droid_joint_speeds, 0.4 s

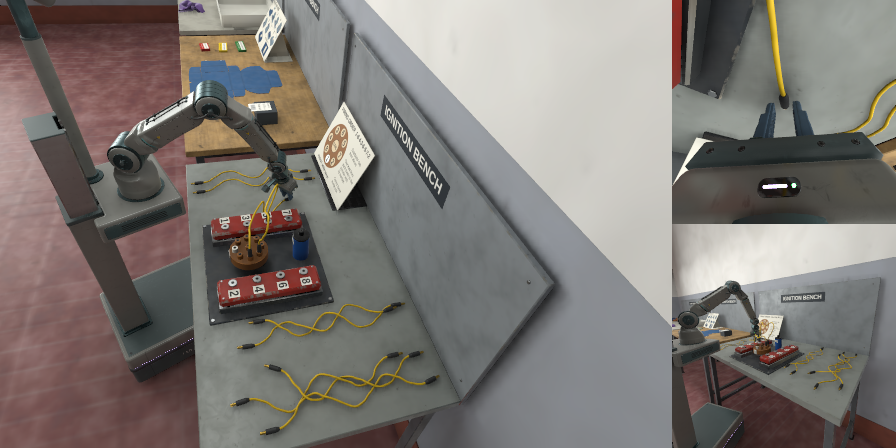R joints 39 48 15 104 5 18 -52, 572 -210 42, 27 10 -96, -31 95 1, 24. Torso joints 564. Base. Camera -128 -1338 1210, 47 53 -71, 80 -59 9

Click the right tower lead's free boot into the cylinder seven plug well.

[0.00, 0.10, 0.00, -0.01, -0.02, -0.09, -0.02, 0.78, 0.000, 0.000, 0.000, 0.000]
